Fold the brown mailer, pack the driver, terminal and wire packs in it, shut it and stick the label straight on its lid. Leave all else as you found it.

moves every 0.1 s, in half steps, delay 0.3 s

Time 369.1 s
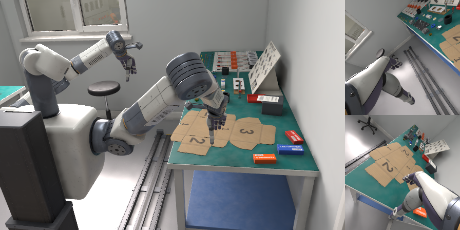C526 R530656514500600500517500599096t515488623i521606624m504606625r487607622l472604602e503562427 L439615602500600500483500401096t515512623i521394624m504394625r487393622l472396602e362602554

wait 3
R500502500e505494505 Le497498503
Re508488506 L500502500e495496503
Re510484510 Le495494505
Re510484510 Le495494505
Re513480511 Le493490506
Re515478513 Le493488506
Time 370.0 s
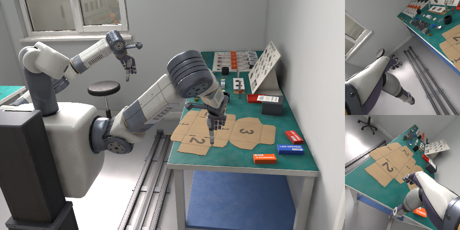C526 R530656514500600500517500599096t515488623i521606624m504606625r487607622l472604602e504561428 L439615602500600500483500401096t515512623i521394624m504394625r487393622l472396602e362602554

Re516476517 Le491488506
Re519474518 Le491488506
Re519474520 Le491486506
Re521472522 Le491484506
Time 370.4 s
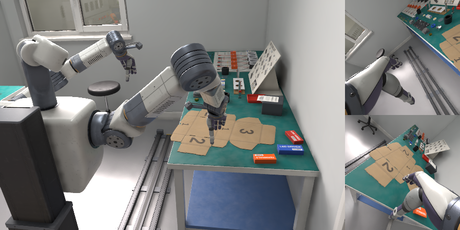C526 R530656514500600500517500599096t515488623i521606624m504606625r487607622l472604602e506557430 L439616602500600500483500401096t515512623i521394624m504394625r487393622l472396602e361600555

R500502500e522472524 Le491482504
Re522472524 Le491482504
Re521476522 Le493484504
Re521476522 Le493484504
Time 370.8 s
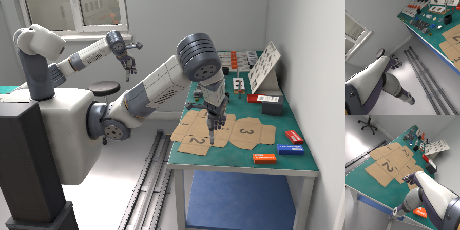C526 R530656514500600500517500599096t515488623i521606624m504606625r487607622l472604602e510552433 L439616602500600500483500401096t515512623i521394624m504394625r487393622l472396602e359597556

Re521478522 Le492482502
Re521478522 Le492482502
R500500500e521480522 Le492480502
Re519480522 Le494480501
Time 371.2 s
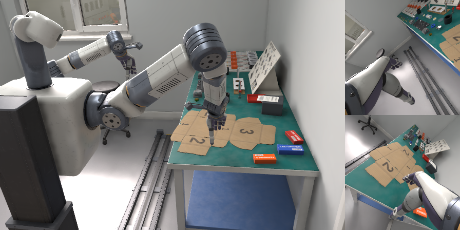C526 R530656514500600500517500599096t515488623i521606624m504606625r487607622l472604602e515546438 L439616602500600500483500401096t515512623i521394624m504394625r487393622l472396602e357594557

Re519482520 Le494482501
Re519484520 Le496482499
Re519484520 Le496480499
Re519486518 Le496480499
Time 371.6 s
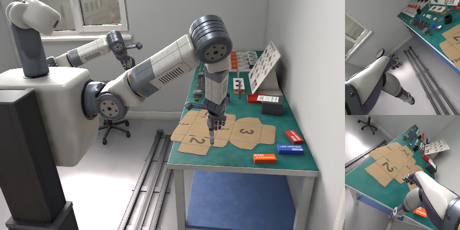C526 R530656514500600500517500599096t515488623i521606624m504606625r487607622l472604602e519542442 L439616602500600500483500401096t515512623i521394624m504394625r487393622l472396602e356590558

Re518486516 L500500500e496480499
Re516488515 Le496480499
R500498500e513490511 Le496484499
Re510494508 Le498488498
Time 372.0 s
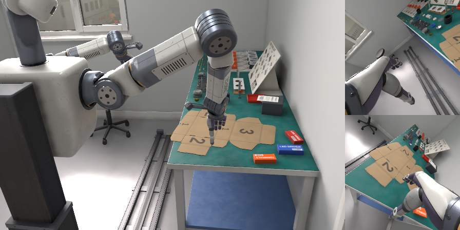C526 R530656514500600500517500599096t515488623i521606624m504606625r487607622l472604602e523539446 L439616602500600500483500401096t515512623i521394624m504394625r487393622l472396602e355586557

L500498500
Re505496505 Le498492500
hold
hold
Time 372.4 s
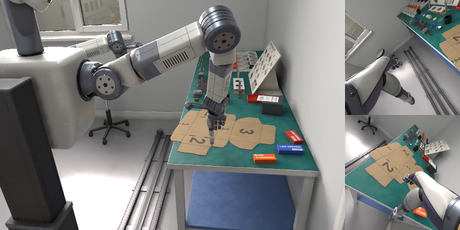C526 R530656514500600500517500599096t515488623i521606624m504606625r487607622l472604602e526538448 L439616602500600500483500401096t515512623i521394624m504394625r487393622l472396602e354582557

hold
hold
hold
B501500499
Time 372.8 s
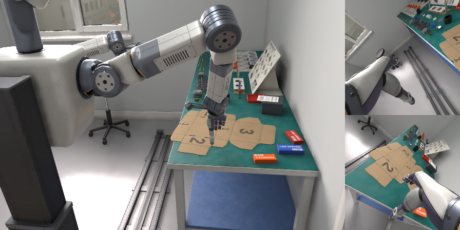C526 R530656514500600500517500599096t515488623i521606624m504606625r487607622l472604602e526537449 L439616602500600500483500401096t515512623i521394624m504394625r487393622l472396602e354582557

B503500494
B507500488
B511500481
B515500474
B519501468
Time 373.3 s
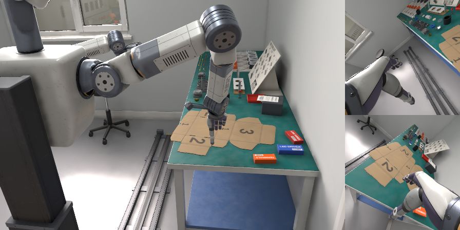C526 R531656513500600500518500598096t515488623i521606624m504606625r487607622l472604602e526537449 L440615602500600500482500402096t515512623i521394624m504394625r487393622l472396602e355582558

B524502461
B529502455
B533503449
B537505444
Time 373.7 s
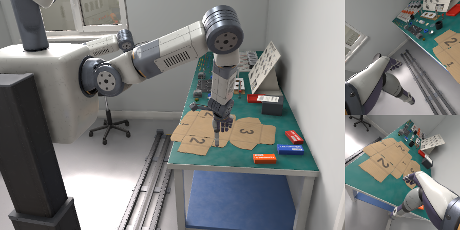C526 R537656509500600500526500597096t515488623i521606624m504606625r487607622l472604602e527537445 L453615604500600500474500403096t515512623i521394624m504394625r487393622l472396602e363581565

B541507440
B546510435
B550514430
B553517426
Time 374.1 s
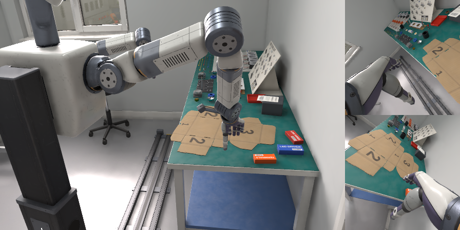C526 R546656500500600500540500592096t515488623i521606624m504606625r487607622l472604602e527537438 L477615607500600500460500408096t515512623i521394624m504394625r487393622l472396602e382581581

B557521421
B559526419
B561532416
B562537413
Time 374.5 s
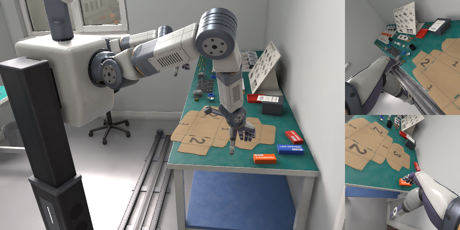C526 R552656490500600500558500582096t515488623i521606624m504606625r487607622l472604602e522537433 L507615608500600500442500418096t515512623i521394624m504394625r487393622l472396602e408581601

B561541412
B560546411
B558551410
B554554411
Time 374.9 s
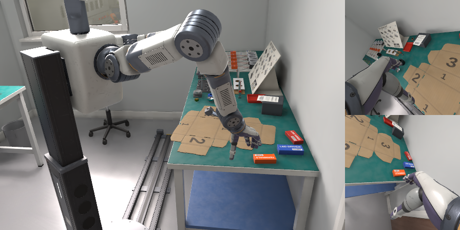C526 R552656480500600500576500565096t515488623i521606624m504606625r487607622l472604602e510537432 L537615606500600500424500435096t515512623i521394624m504394625r487393622l472396602e439581623

B551557410
B546560410
B540561413
B536561414
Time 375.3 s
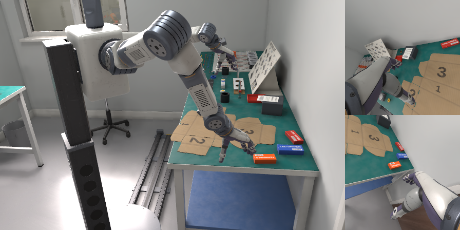C526 R543656474500600500590500544096t515488623i521606624m504606625r487607622l472604602e491537438 L561616600500600500410500456096t515512623i521394624m504394625r487393622l472396602e471581640

B531560416
B525559419
B520556423
B516554426
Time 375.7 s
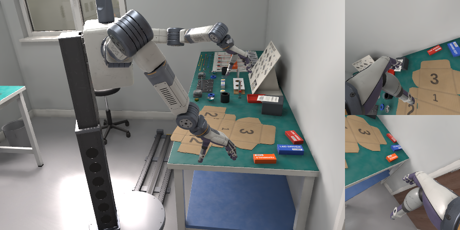C526 R525656472500600500598500520096t515488623i521606624m504606625r487607622l472604602e466537450 L573615590500600500402500480096t515512623i521394624m504394625r487393622l472396602e498581651

B512550430
B508545435
B505541439
B503537445
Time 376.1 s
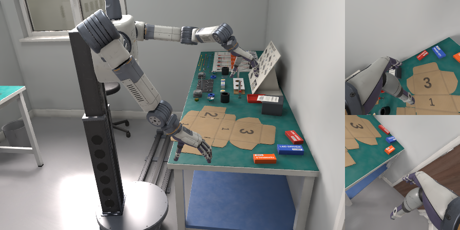C526 R503656474500600500600500498096t515488623i521606624m504606625r487607622l472604602e441537466 L576615578500600500400500502096t515512623i521394624m504394625r487393622l472396602e517581655

B501533450
B500527456
B499523462
B499519468
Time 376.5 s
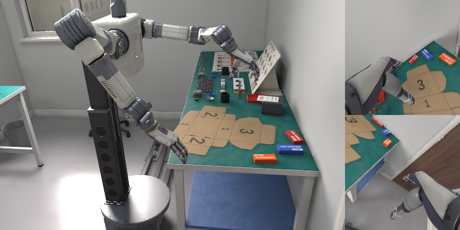C526 R483656478500600500598500481096t515488623i521606624m504606625r487607622l472604602e420537481 L572615568500600500402500519096t515512623i521394624m504394625r487393622l472396602e528581653

B499515474
B499510481
B499506489
B499503495
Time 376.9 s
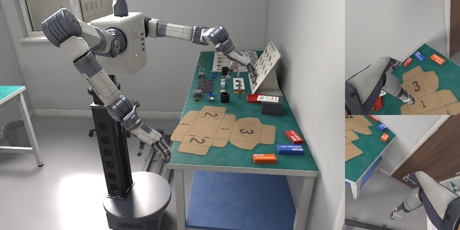C526 R469656481500600500596500471096t515488623i521606624m504606625r487607622l472604602e406537492 L567615561500600500404500529096t515512623i521394624m504394625r487393622l472396602e533581651

hold
hold
hold
hold
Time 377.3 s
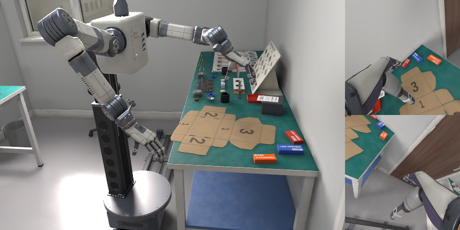C526 R465656482500600500595500468096t515488623i521606624m504606625r487607622l472604602e401537496 L565615559500600500405500532096t515512623i521394624m504394625r487393622l472396602e534581649

hold
hold
hold
Li498500500m500512501r500507501l500501501
Li496500500m500543488r500533498l502518507
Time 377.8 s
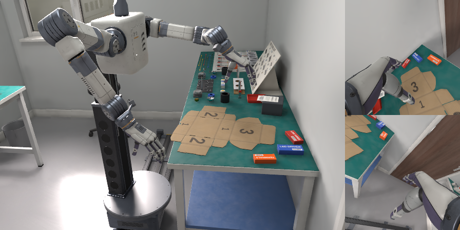C526 R465656482500600500595500468096t515488623i521606624m504606625r487607622l472604602e401537496 L566615559500600500405500532096t515512623i521394624m504394625r487393622l472396602e534581649

Li495500500m501559464r502562474l505549500
Lm502546454r502556453l507563474
Li498500500m502522464r503533451l505546452
Lm501505484r502508471l503518460
Lm501502493l500501479
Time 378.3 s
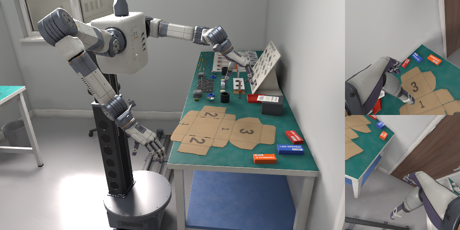C526 R465656482500600500595500468096t515488623i521606624m504606625r487607622l472604602e401537496 L566615559500600500405500532082t515512623i518394624m504435614r486428619l474416609e534581649

Lm500500495l501500497
Rm500499500 Lr500499496l501499497
Ri498500500m500488501r500494501l500499500
Ri496500500m500457488r500467498l502482507
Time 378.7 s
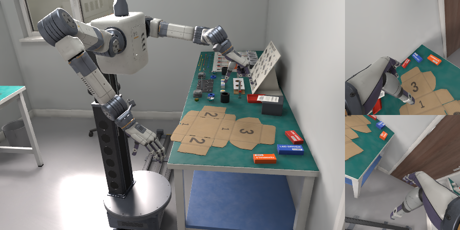C526 R465656482500600500595500468096t515488623i521606624m504606625r487607622l472604602e401537496 L565615559500600500405500532072t515512623i516395624m506456578r490460571l478462563e534581649

Ri495500500m502442464r502438474l505451500 Ll500500499
Rm502454454r502443453l507437475 Lr500500499
Ri498500500m502478464r503467451l505454453
Rl503482460
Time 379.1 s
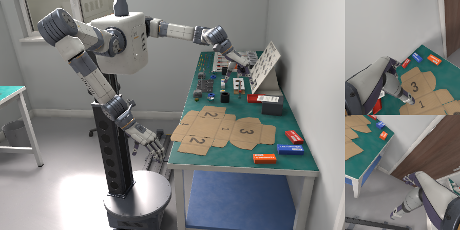C526 R465656482500600500595500468095t515488623i519606624m504591625r487597623l472600604e401537496 L565615559500600500405500532072t515512623i516395624m506456574r490460567l479461560e534581649

Rm500498493r500499490l500499479
Rm500500495l501500496
Rr501500498l501500498
Rl501500498e488506501
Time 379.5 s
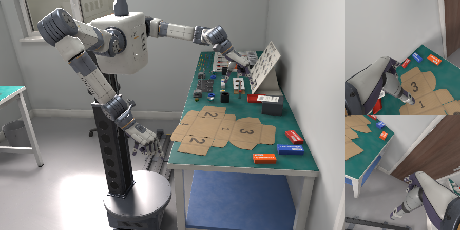C526 R465656482500600500595500468071t515488623i516605624m506544579r490540572l478538567e401537496 L565615559500600500405500532072t515512623i516395624m506456574r490460566l479461560e534581649

Rr500500498e478512501
Rr500500498e473516500
Rl500501499
Re484510500
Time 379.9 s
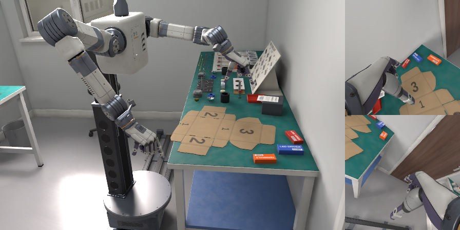C526 R465656482500600500595500468072t515488623i516605624m506544574r490539569l479538561e401537496 L566616559500600500405500532072t515512623i516395624m506456574r490460566l479461560e534581649

Rr500501499e480514501
hold
Re486510501
hold
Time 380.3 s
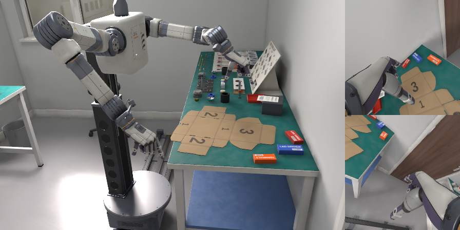C526 R465656482500600500595500468072t515488623i516605624m506544574r490539567l479539560e396540496 L565615559500600500405500532072t515512623i516395624m506456574r490460566l479461560e534581649

Re484512502
hold
Re484512502
hold
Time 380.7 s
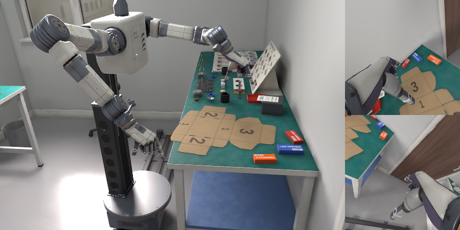C526 R465656482500600500595500468072t515488623i516605624m506544574r490540567l479539560e393542496 L565616559500600500405500532072t515512623i516395624m506456574r490460566l479461560e534581649

Re482514502
hold
Re482516502
hold
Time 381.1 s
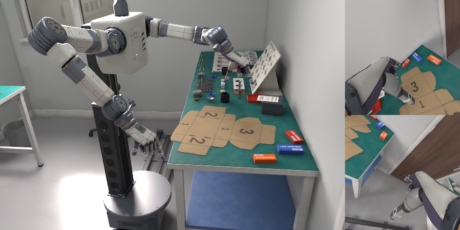C526 R465656482500600500595500468072t515488623i516605624m506544574r490540567l479539560e391544496 L566615559500600500405500532072t515512623i516395624m506456574r490460566l479461560e534581649

Re482516502
Re481518504
Re479520505
Re481520504
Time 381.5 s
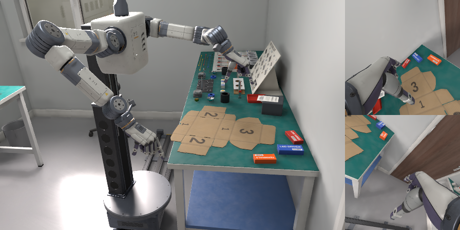C526 R465656482500600500595500468072t515488623i516605624m506544574r490540567l479539560e388547497 L566615559500600500405500532072t515512623i516395624m506456574r490460566l479461560e534581649

Re480520503
Rt500502501i500498501e481522504 Lt500498501i500502501
R501502506500496500500t500512501i499489501 L497504505500504500500t500488501i500511501
R503504514500492500500i499489501 L493510514500508500500
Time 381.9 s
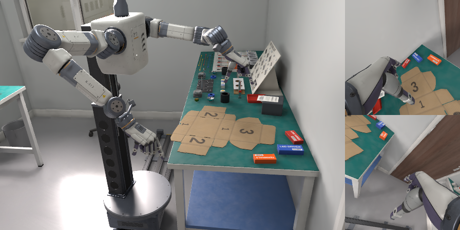C526 R465656482500600500595500468072t515488623i516605624m506544574r490540567l479539560e384550497 L566615559500600500405500532072t515512623i516395624m506456574r490460566l479461560e534582649

R508504527500486500500t500513501i500487499 L486518528498514500500t500487501i499513499
R514508542500480498500i500487490 L477530542498522500500i499513489
R519512557502472498500t500504498i501486484 L470540556498530498500t500496498i501515483
R522514567502464498500t500506493i501490484 L464546566498536498500t500494494i501511485
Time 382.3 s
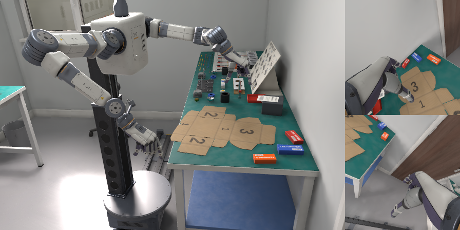C526 R465656483500600500596500470059t515496625i515596625m506544574r490540567l479539560e382553498 L565616560500600500406500534059t515504625i516404625m506456574r490460566l479461560e535582651

R522516571502462498500t500510486i500498492e527510485 L461552571498540500500t500490486i500503492e504532606
R523516573502462498500t500510483i500499497e527514485 L461552573498540500500t500489484i500501498
R523516573502462498500t499504491 L461552573498540500500t500493491
R521518573502462498500t500503494 L459552573498540500500t500495503i501508498m500500498r500500498l500500499
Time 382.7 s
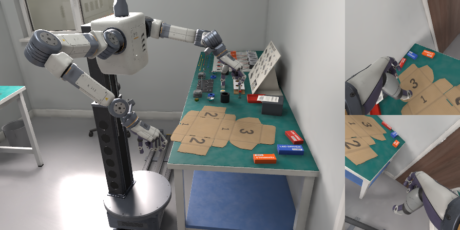C526 R469658493501600501599499488041t515505624i516579610m506544574r490540567l479539560e385554496 L559623570501600498414502551041t515495624i516422610m506456574r490460566l479461560e537589666

R522516571502462498500t500501500i501497499r500500499 L461550571498540500500t500501500i500500499m500501500r499500500l500499500
R522516571502462498500t500500499i500499500 L461550571498538500500t499499498i500502499m500501500l500500499
R522516571502462498500t501501499 L463550570498538498500t500500493i499496501m500500501r500500501l500500501
R523516573502460498500 L461552571498540498500
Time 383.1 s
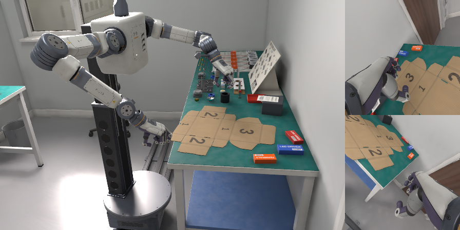C526 R473662507503600502599497515031t515514609i516578608m506544574r490540567l479539560e391556493 L552634585501600497432503573029t516484611i516424608m506456574r490460566l479461559e536595687

R522516571500460498500 L461550571498540500500
R522516571500462498500 L461550571498540500500i500499500
R522516571502462498500 L463550570498540500500e468486573
R525514572502462498500 L463552572498540498500e468482567
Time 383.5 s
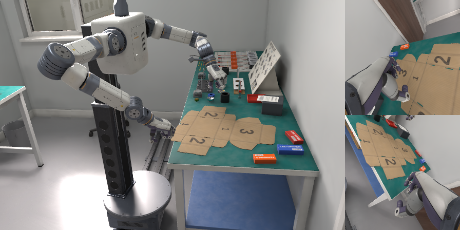C526 R478665522503600504592496540029t516516607i516577608m506544574r490540566l479539560e395565491 L544644599501600495454505589028t516483607i516423608m506457574r490460566l479461560e531598706

R522516571502462498500 L463550572498538498500
R522516571502462498500 L461552573498538500500
R522516571502462498500 L461550571498540500500
R525516572502462498500 L461552571500540498500
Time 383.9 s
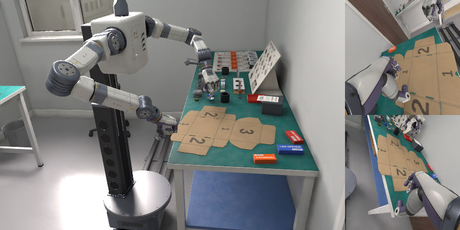C526 R483668536503600505578494563029t516516607i516577608m506544574r490540566l479539560e398581491 L536654613500600494480506598029t516483607i516423608m506456574r490460566l479461560e524596721

R524516570502462498500 L463550570500540498500
R522518567500464498500 L464552568498538500500
R518522560500468498500 L468552559498534500500
R515530548500474500500 L474554547498528498500
